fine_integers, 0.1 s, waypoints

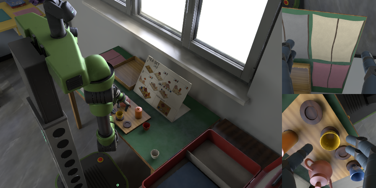R 309 29 105, 0 0 -100, -89 45 0, 65, tips 0 -41 145, 12 41 146, -12 40 146. L 267 622 224, 0 0 -100, -9 100 0, 126, tips 0 75 145, 12 -74 147, -12 -74 147. Base. Camera -243 -979 1338, 42 59 -69, 81 -58 0
30862,2874,10477,-16466,26699,-19,6474,0,-4125,14492,1151,4074,14646,-1151,4044,14641,26730,62195,22398,1354,-31381,42,12610,0,7518,14543,1152,-7408,14653,-1152,-7408,14653,0,0,0

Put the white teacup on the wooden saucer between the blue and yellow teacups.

31199,-3520,12477,-16444,26856,37,6453,0,-4154,14493,1152,4111,14648,-1151,4081,14644,26757,62118,22443,1353,-31391,20,12610,0,7519,14542,1151,-7410,14652,-1151,-7410,14652,3,-40,0
